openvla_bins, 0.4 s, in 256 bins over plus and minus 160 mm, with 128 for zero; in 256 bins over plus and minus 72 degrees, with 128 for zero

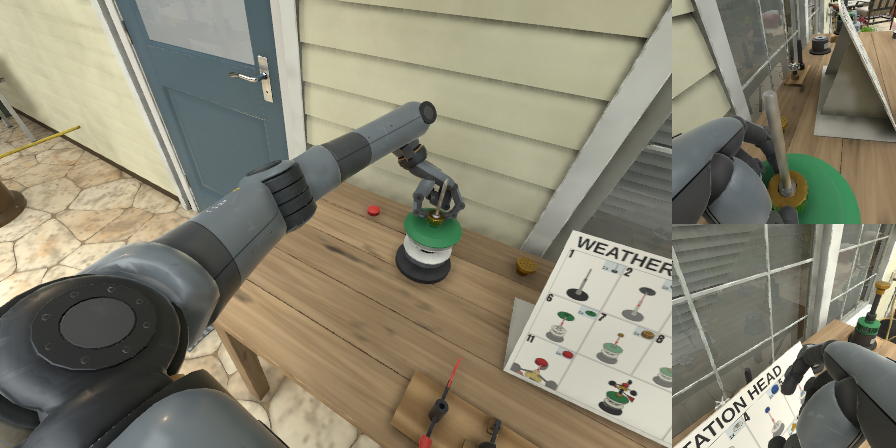R 581 111 347, -1 20 98, 99 14 -2, 25, tips 17 18 108, 26 74 109, 6 44 75, -13 40 67. L 227 -13 720, -3 96 28, -100 -1 -7, 16, tips 17 -23 108, 26 -67 109, 6 -45 64, -13 -42 57. Base. Head 36 44. Camera 1403, 0 -72 -69

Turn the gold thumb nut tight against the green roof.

128 128 128 128 128 128 66 128 128 128 128 128 128 128 128 128 128 128 128 127 128 128 128 126 126 52 127 135 130 128 120 131 128 128 128 128 129 129 128 128 128 128 128
